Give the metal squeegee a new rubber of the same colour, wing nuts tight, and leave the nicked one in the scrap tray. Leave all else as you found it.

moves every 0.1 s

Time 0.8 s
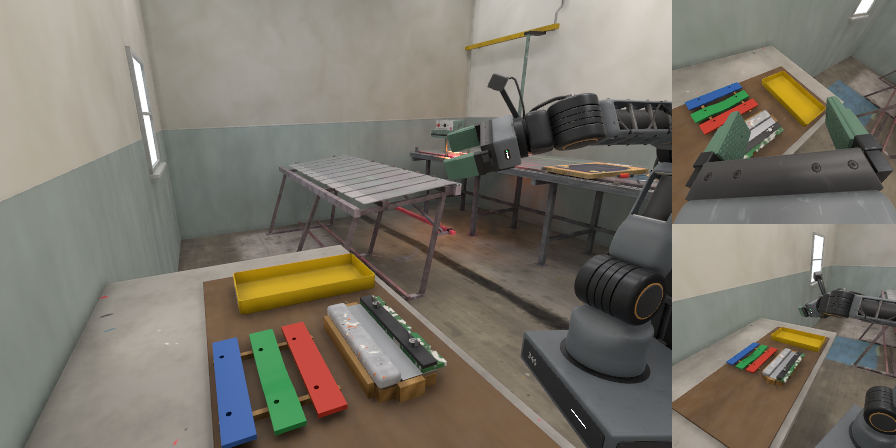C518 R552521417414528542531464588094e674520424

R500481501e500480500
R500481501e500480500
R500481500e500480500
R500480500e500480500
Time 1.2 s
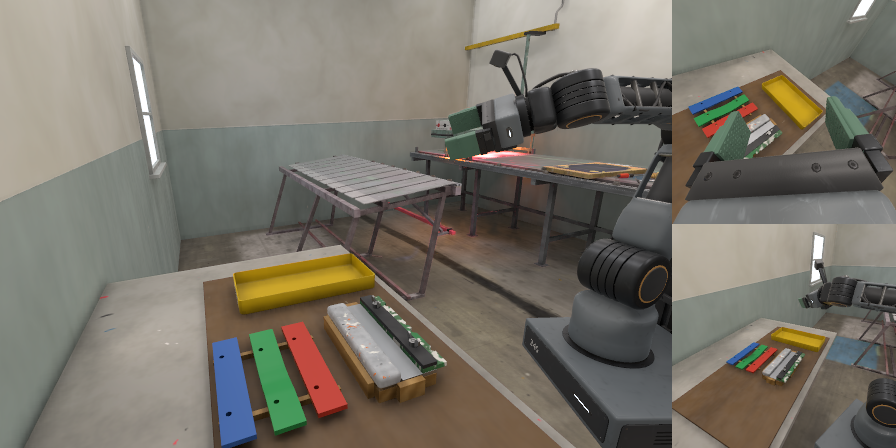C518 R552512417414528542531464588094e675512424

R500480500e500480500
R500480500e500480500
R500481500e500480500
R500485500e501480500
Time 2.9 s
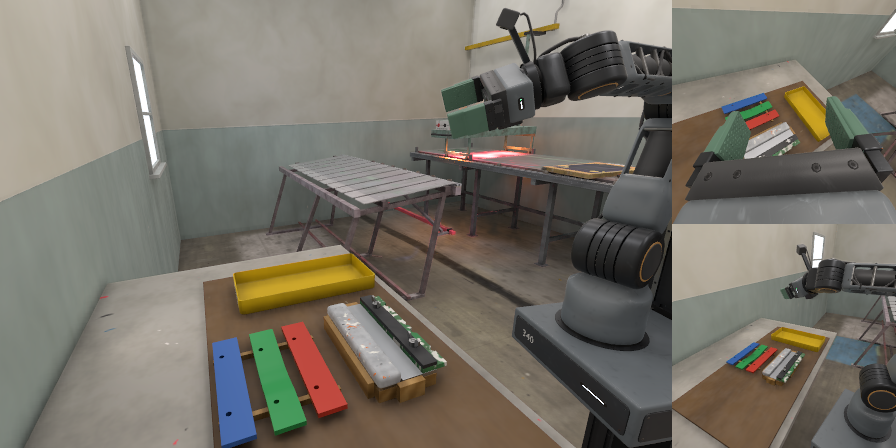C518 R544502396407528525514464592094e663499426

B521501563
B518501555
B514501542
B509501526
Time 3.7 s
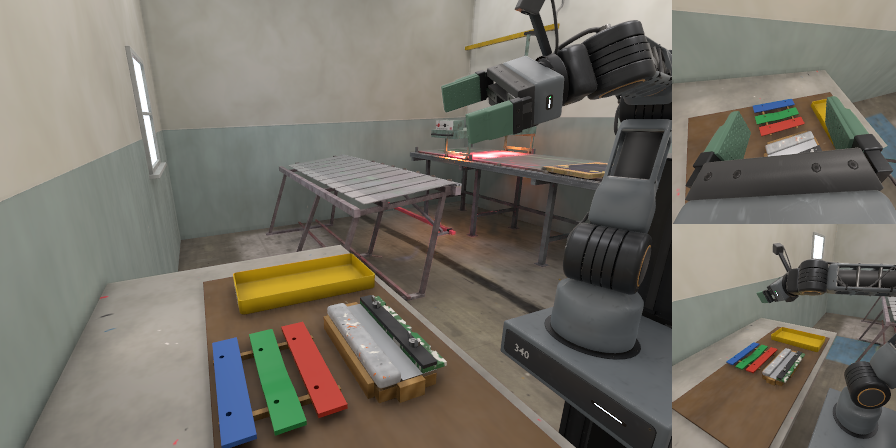C518 R540502376404528507497464593094e651499427

hold
hold
R500501501499500500460
R499504503497501498460
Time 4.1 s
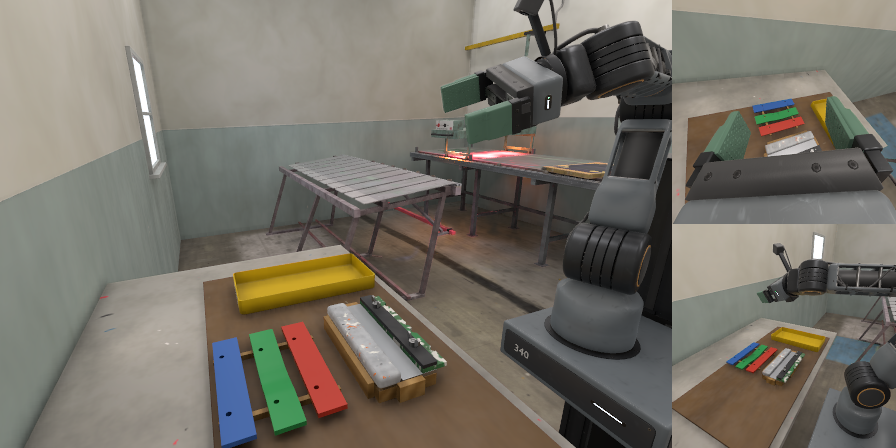C518 R540502376404528507497464593094e652499427

R498509506493502497460
R496517510487505494460
R494524515481507491500
R492531519477509489500
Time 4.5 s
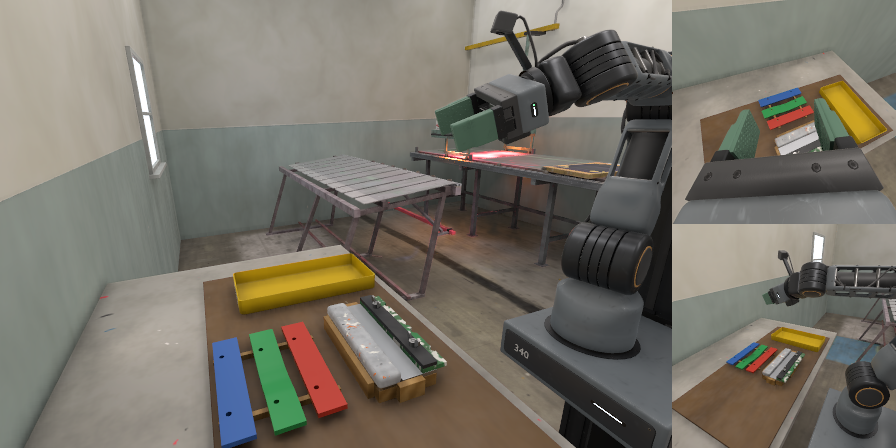C518 R539508379407535507500479598069e654499424

R492535522474512488500
R492537523474515487500
R492537523474516486500
R492537523475517486500
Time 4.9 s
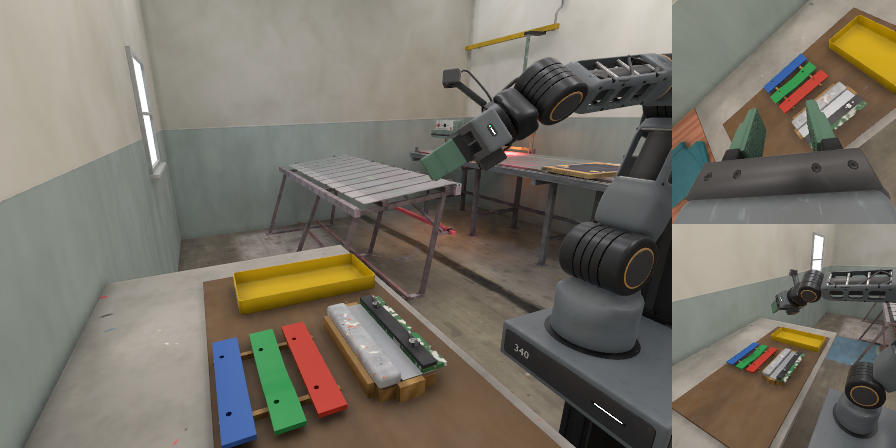C518 R535525390418557506522520596051e655498414

R493536524476519486500
R493536523477520486500
R493536523479521486500
R493537523480522486500
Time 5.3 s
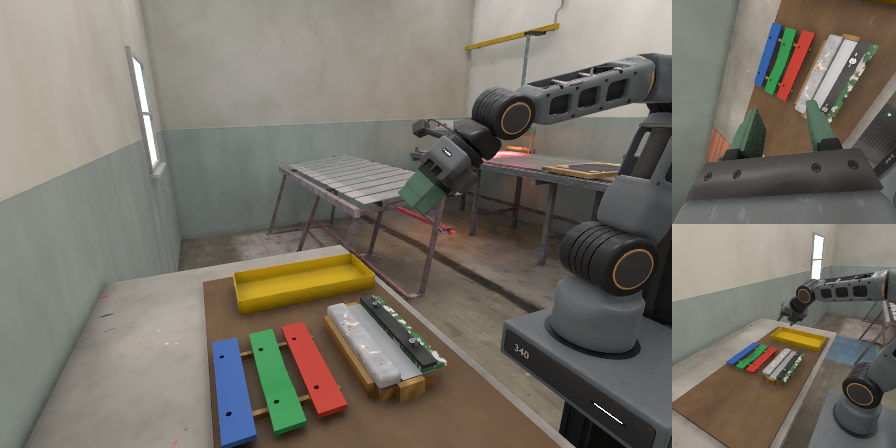C518 R531541400434575505554543572051e648495406

R493536523481524486500
R493536523483525486500
R492536523484525486500
R493536523486526486500
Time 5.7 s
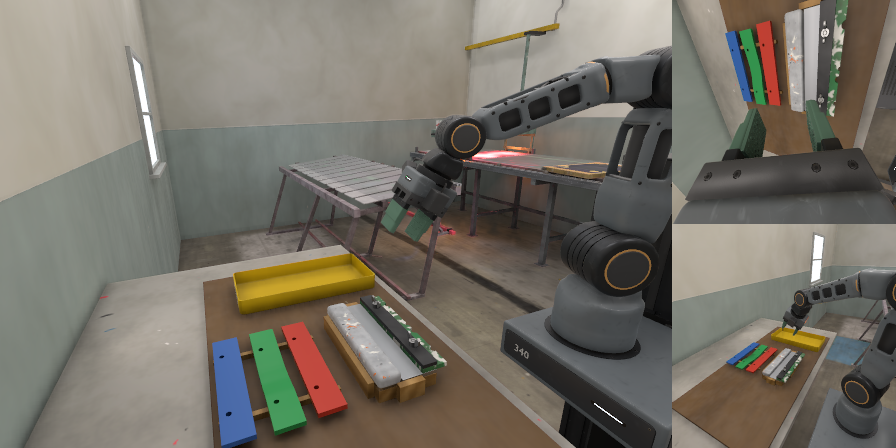C518 R528557410453588503584543534051e633492403

R493535523488527486500
R493535523489527486500
R493535523490528485500
R494534522492529485500
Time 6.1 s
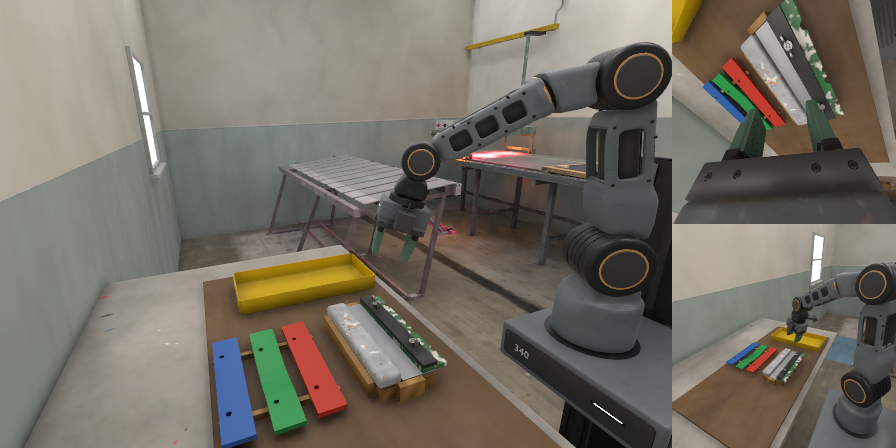C518 R525571419472596502596528495051e614492406

R494534522494528486500
R494530520496525487500
R495525517498521489500
R497518512499516492500
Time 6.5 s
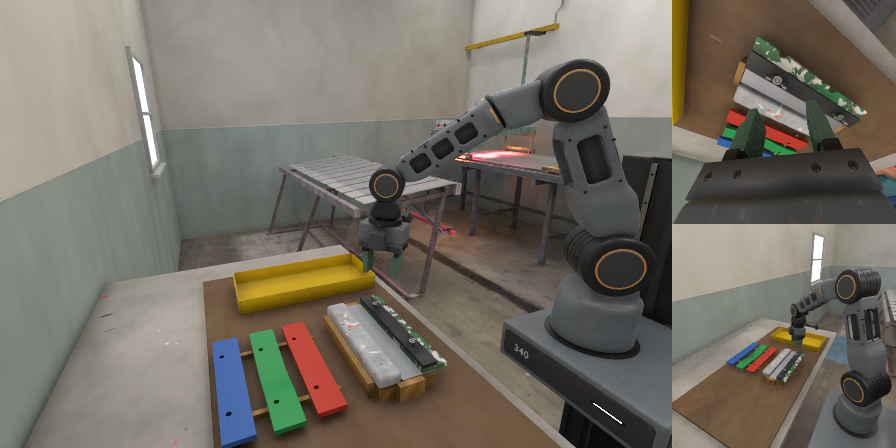C518 R522586429495600500588504452051e597496411

R498511507500510495500
R499505504
R500501501500501500500
R500499500
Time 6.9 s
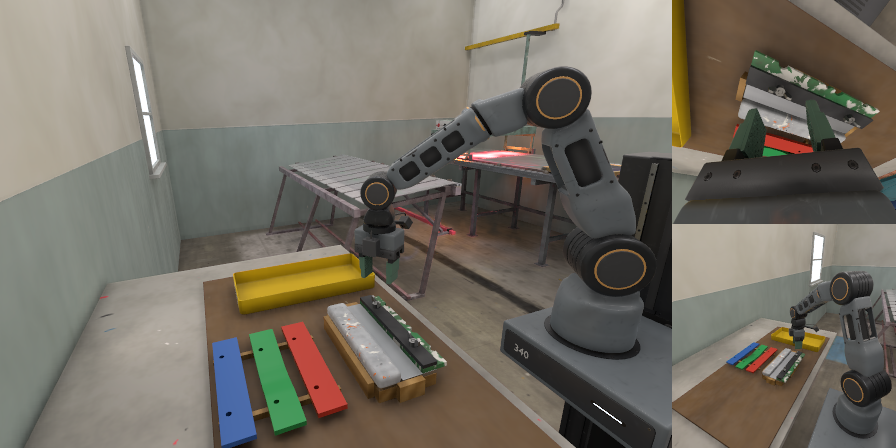C518 R522590431500600500583500444051e593498412

hold
R499501500500501500500
R499504500500505500500
R499507500500511500500
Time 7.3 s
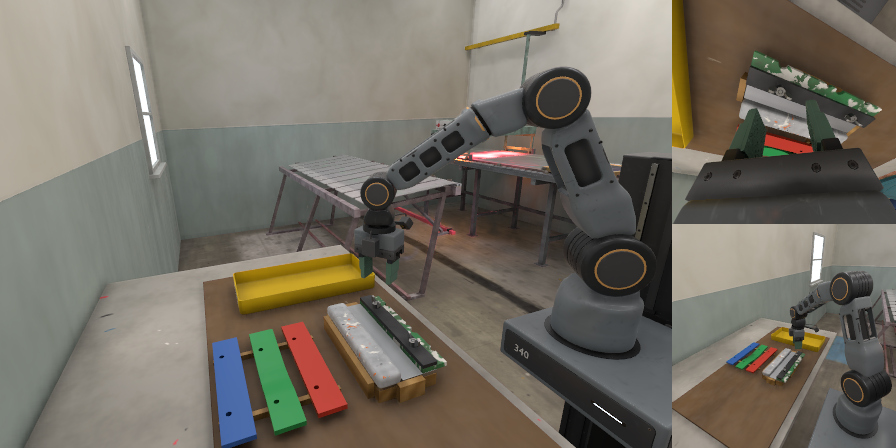C518 R522590431500600500581500441051e593498412

R499514500500520500500
R498520501500527500500
R497523501500529500500
R498523501500527500500
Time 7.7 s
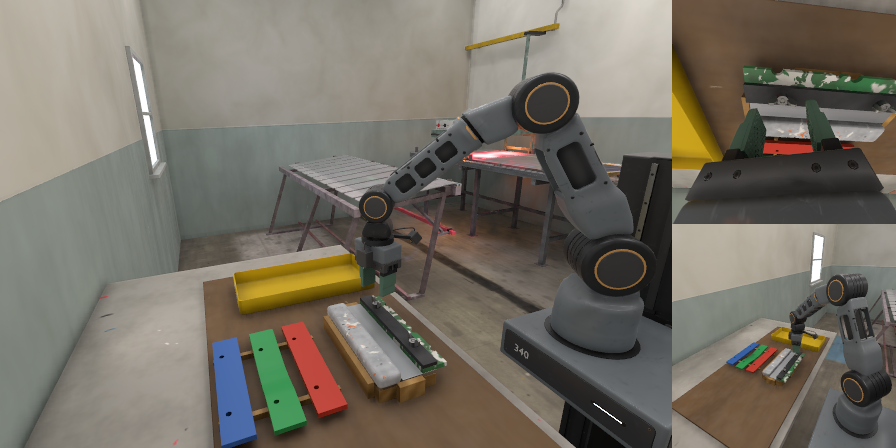C518 R521598432500600500554500416051e589501413

R499520500500520500500
R499516500500512500500
R499510500500505500500
R500506500
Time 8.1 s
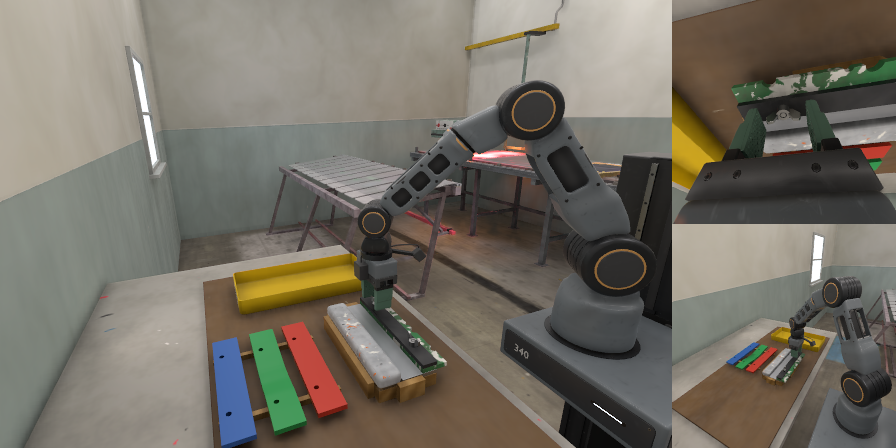C518 R520605432500600500536500407051e585503415

hold
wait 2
R500500500
R500501501500500500460
R500501501500500500460
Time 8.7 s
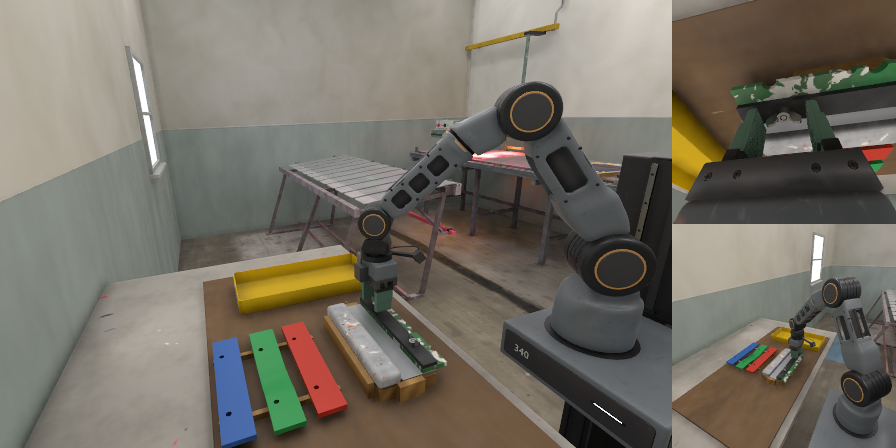C518 R520606432500600500536500407051e584503415

R500500500500500500460
hold
R500500500500500500460
R500500500500500500490
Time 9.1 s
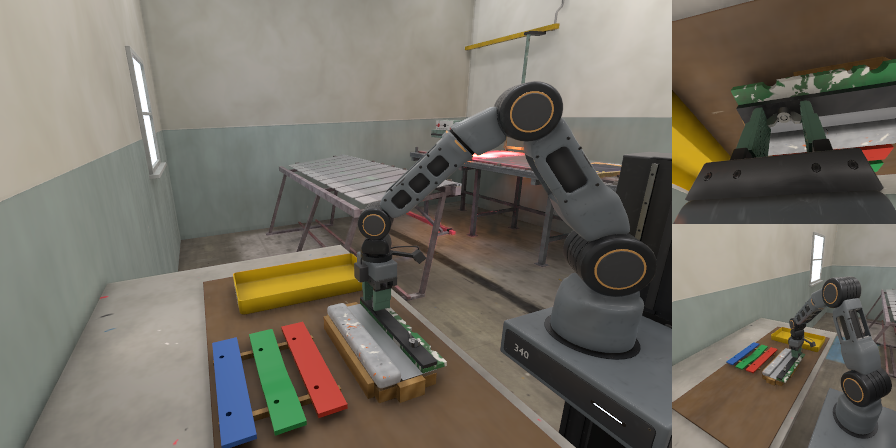C518 R520606432500600500536500407039e584503415

R500500500500497500490
R500500500500479500490
R500500500500459500500
R500500500500450500500
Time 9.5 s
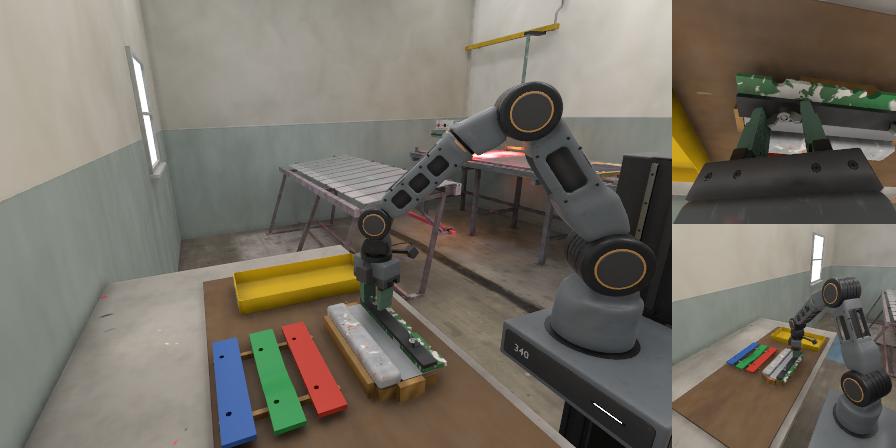C518 R520606432500600500563500422039e584503415

R500500500500449500500
R500500500500450500500
R500500500500450500500
R500500500500449500500
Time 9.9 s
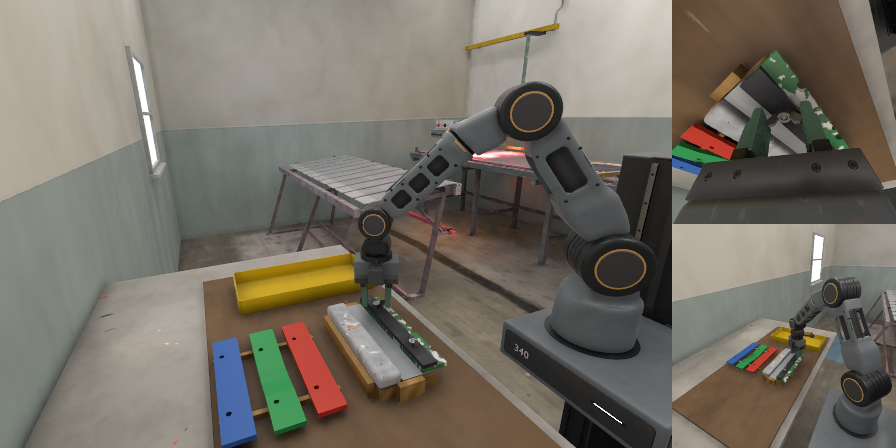C518 R520606432500600500600500497039e584503415

R500500500500452500512
R500500500500470500500
hold
hold
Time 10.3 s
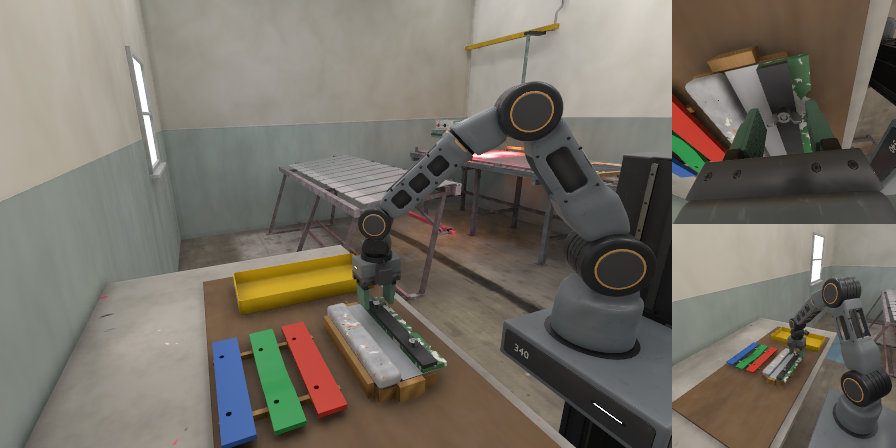C518 R520606432500600500594500533051e584503415

hold
hold
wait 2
R500499500500521500500
R500498500500542500500
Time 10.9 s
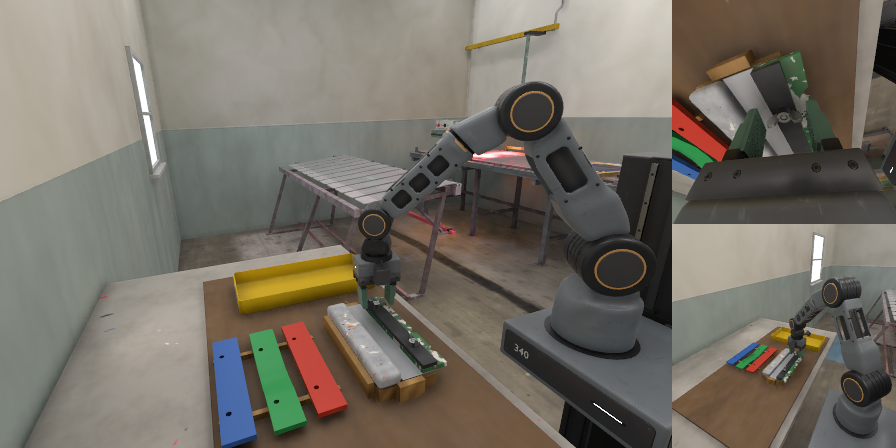C518 R520606432500600500599500511051e584503415

R500498500500550500500
R499498502500547500500
R495499516500528500500
R492500529500508500500
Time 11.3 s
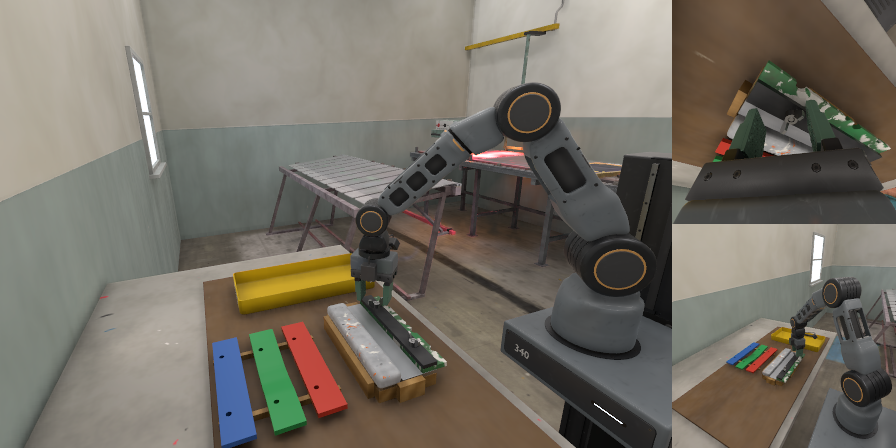C518 R519605436500600500591500459052e584504416

R492500527500498500500
R492500517500496500500
R484500505500496500500
R473500495500496500500
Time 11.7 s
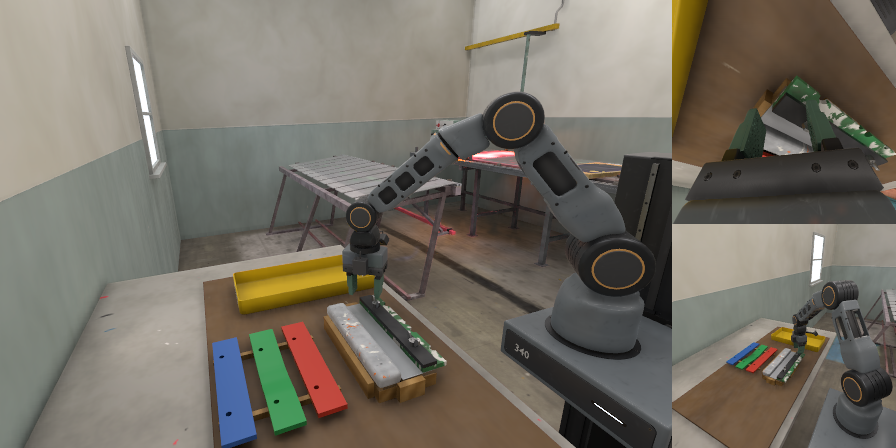C518 R514605442500600499593499464052e580507420

R475500486501496501500
R485500479501496501500
R496499471500496501500
R502500466500497500500
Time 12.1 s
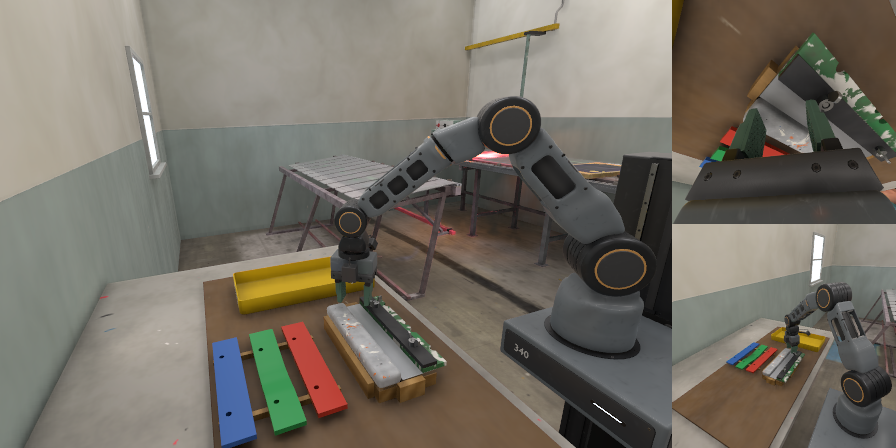C518 R508605432500600500595501470051e577509416

R505500472500497500500
R508500482499496500500
R517500495499496500500
R525500506500497500500
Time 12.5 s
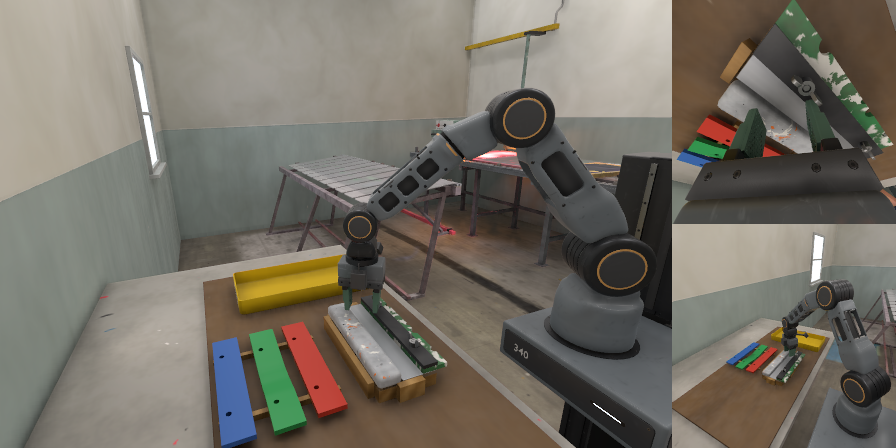C518 R513605426499600500597501475051e580506413

R523500514500497499500
R513499520500496499500
R501500527500496500500
R493500531500496500500
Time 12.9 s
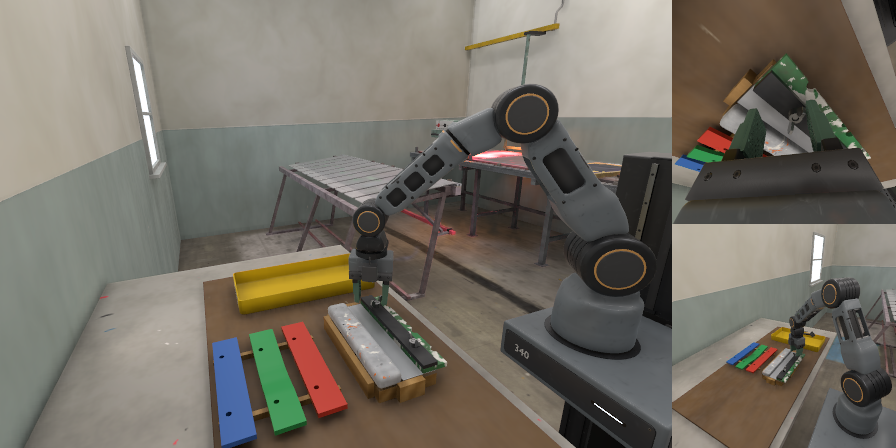C518 R517605436500600500598500481051e583504416

R491500526500497500500
R490500516500497500500
R483499501500496500500
R475500489501496500500
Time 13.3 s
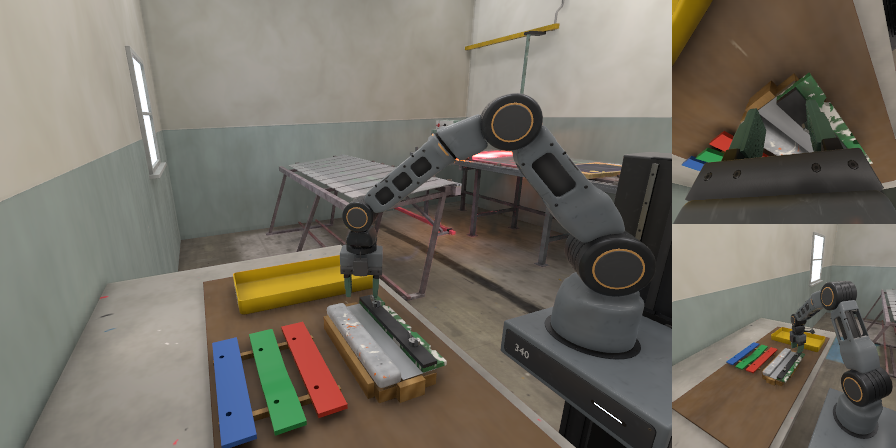C518 R511605440500600500599500486052e579508419

R478500481501496500500
R489500476500497501500
R502499471500497501500
R511500468500496500500
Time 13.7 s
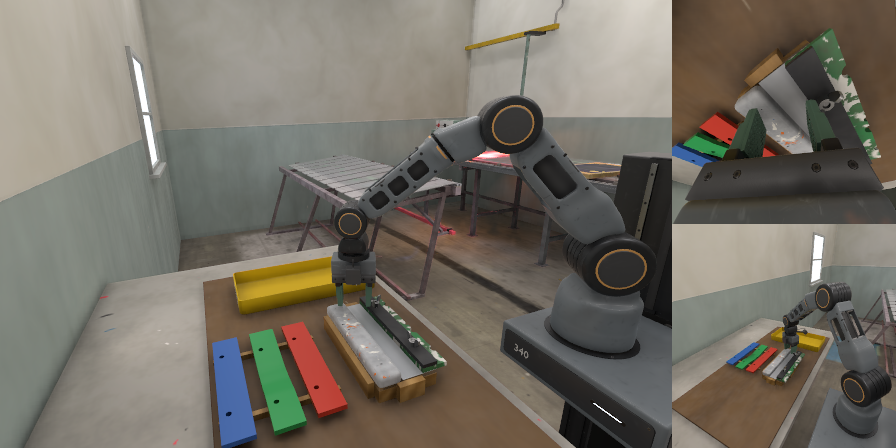C518 R508605431500600500600500491051e577508415

R512500474500496500500
R511500484499497500500
R517499499499497500500
R524500511500496499500
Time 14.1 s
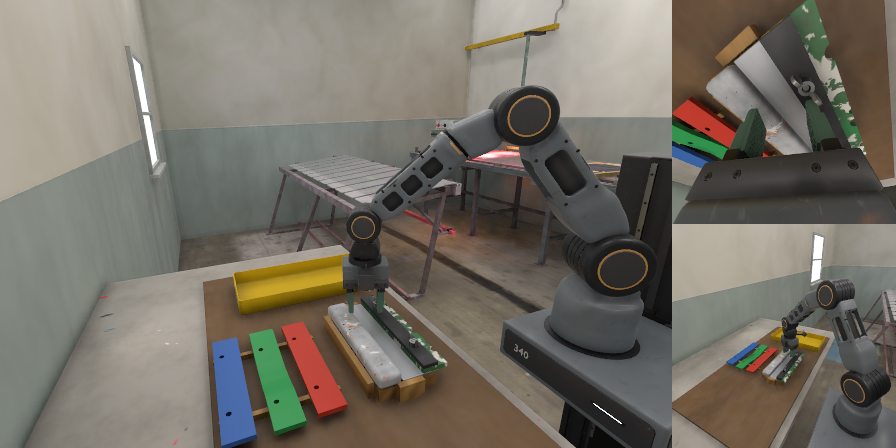C518 R515605425499600500600501498051e581505412

R519500519500496499500
R508499522500497500500
R494500526500497500500
R486500529500496500500
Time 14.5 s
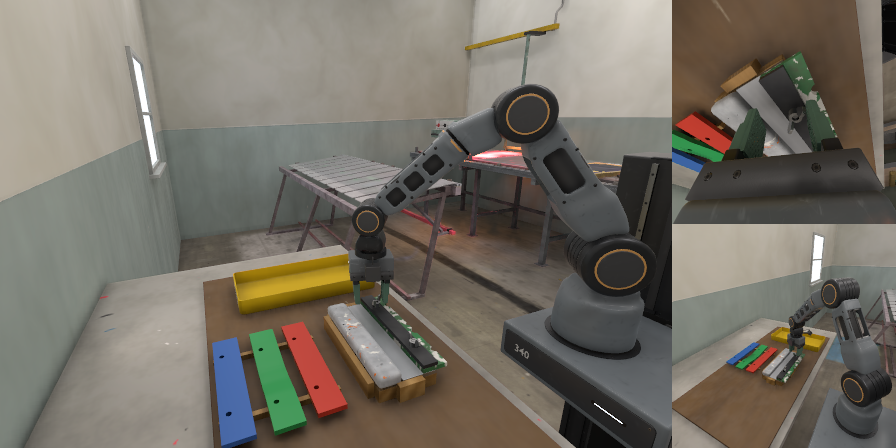C518 R516604435500600500600500503051e583504415

R485500524500496500500
R487500514500496500500
R483500497501496500500
R478499483501497500500
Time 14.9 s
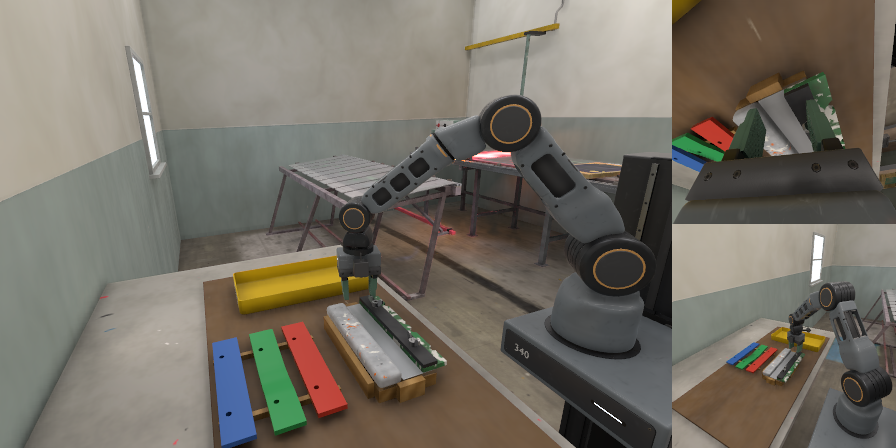C518 R510604438500600500600500509052e578508418

R484500476500497500500
R495500475500497501500
R509500473500497501500
R517499471500496500500
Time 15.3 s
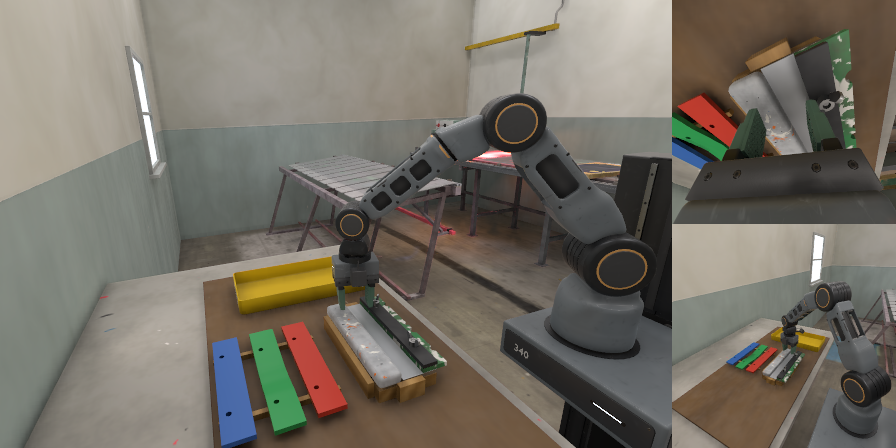C518 R509604427500600500599500514051e578508414

R517499477500496500500
R515500487499497500500
R517500503499497499500
R520500516500496499500
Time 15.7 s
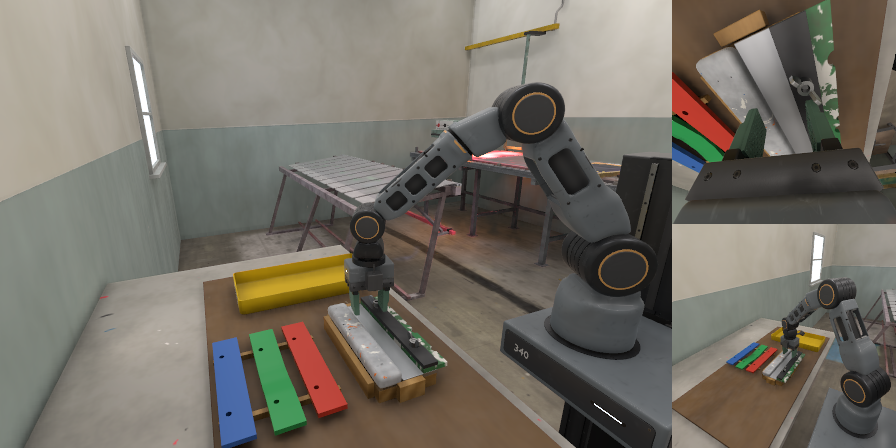C518 R515604423500600500598500519051e582504411

R514500523500496500500
R505500522500497500500
R500500514
hold
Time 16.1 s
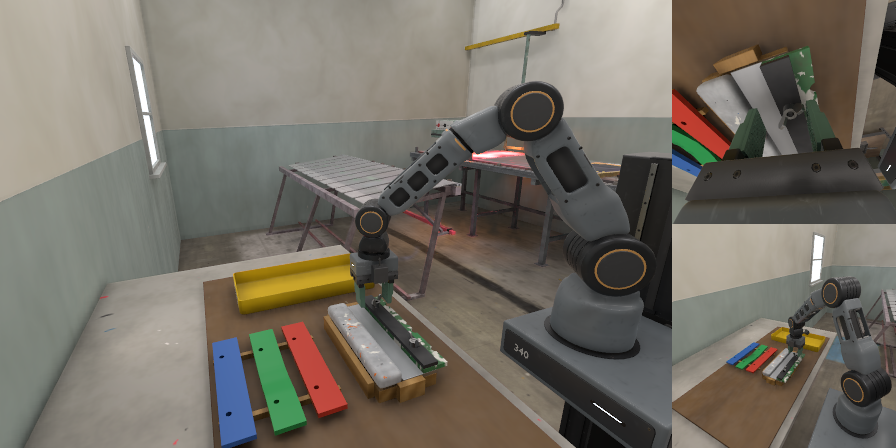C518 R519604431500600500597500523051e584503414

hold
hold
R489500511500498500500
R479500521500496500500
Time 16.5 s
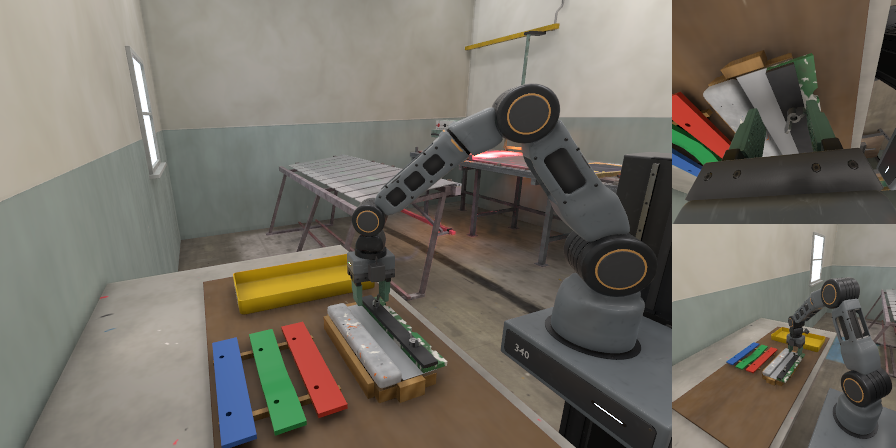C518 R516604434500600500597500525051e583504415

R479500520500496500500
R485500510500497500500
R485499493500497500500
R482499479500496501500
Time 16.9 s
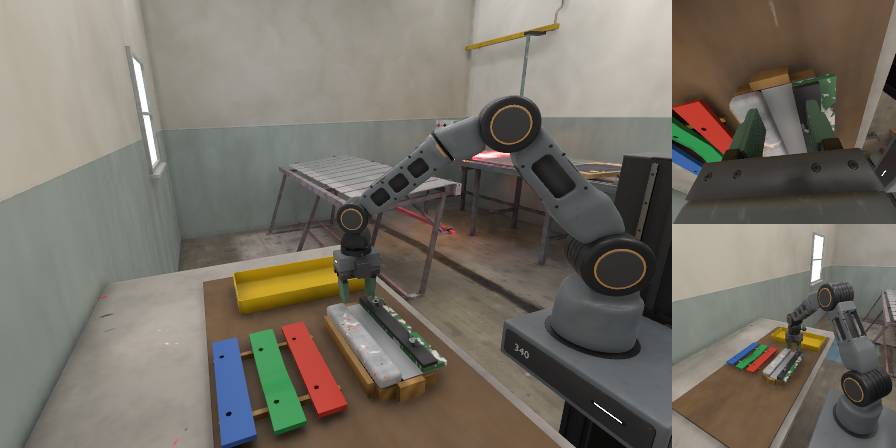C518 R510604437500600500596500530052e578508417

R489500474500496501500
R501500475500497500500
R515500475500497500500
R523499475500496500500
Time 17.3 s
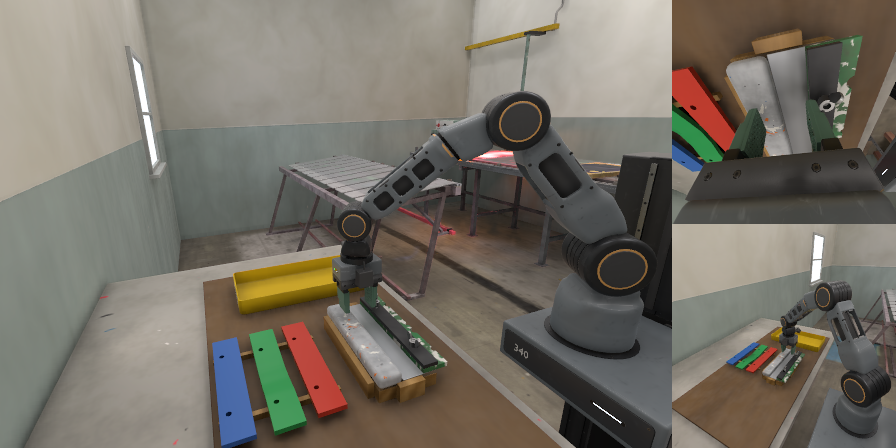C518 R509604426500600500594500535051e578507413

R522499481500496500500
R517500490500497500500
R515500507
R515500521
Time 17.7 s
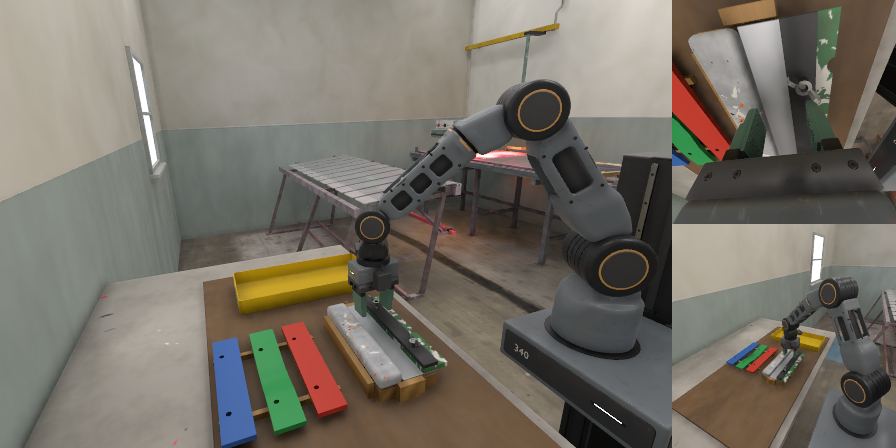C518 R517604422500600500592500539051e584503411

R511500527
R504500525
R500500515
hold
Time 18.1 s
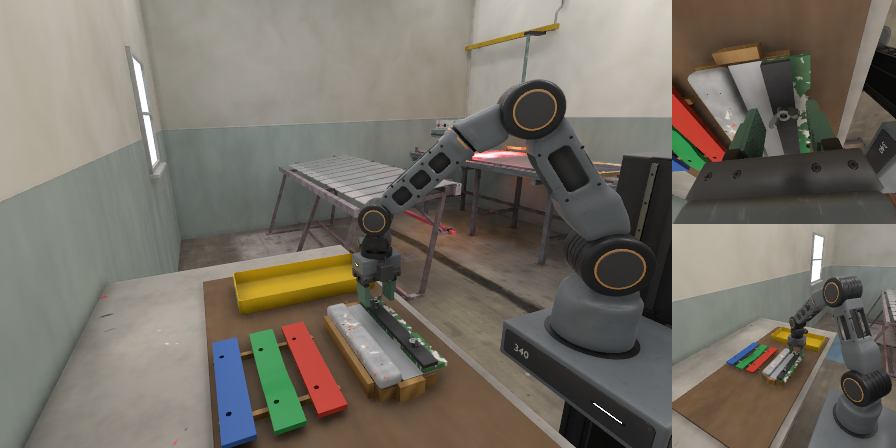C518 R520604432500600500592500539051e585503414

hold
hold
R500500500500489500500
R500501500500479500500
R500502500500475500500
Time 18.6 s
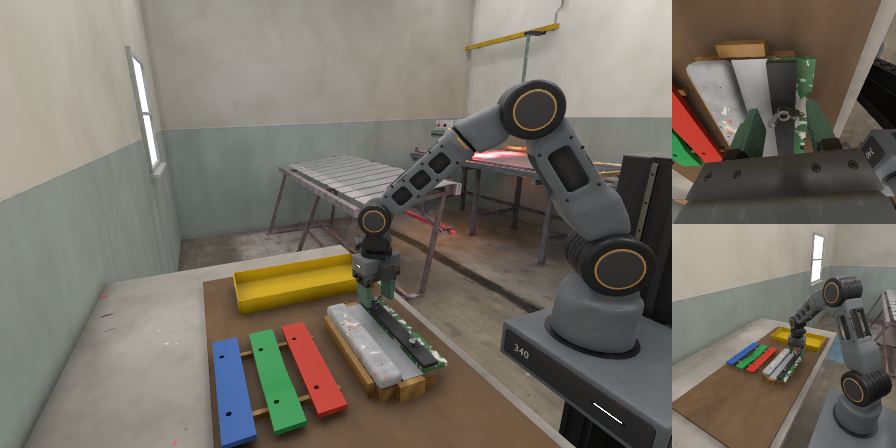C518 R520604432500600500585500553051e585503414

R500502500500477500500
R500501500499486500500
R500500500500495500500
hold
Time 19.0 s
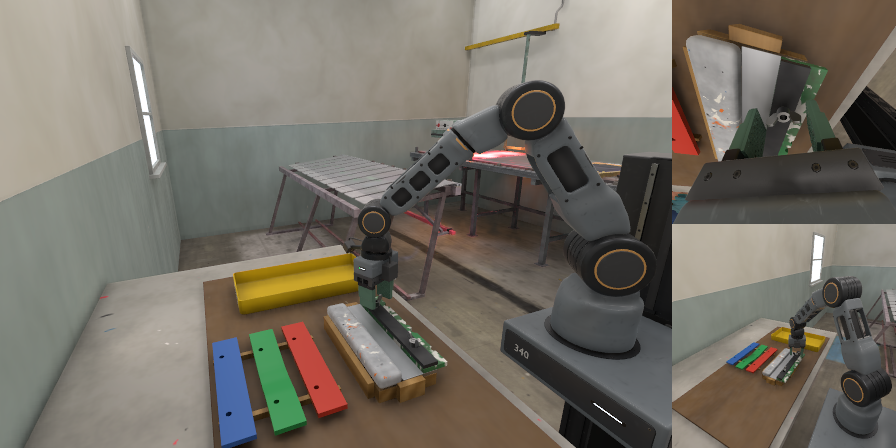C518 R520605432500600500571500571051e585503415

R500500499500500500495
hold
R500500500
R500500500500501500495
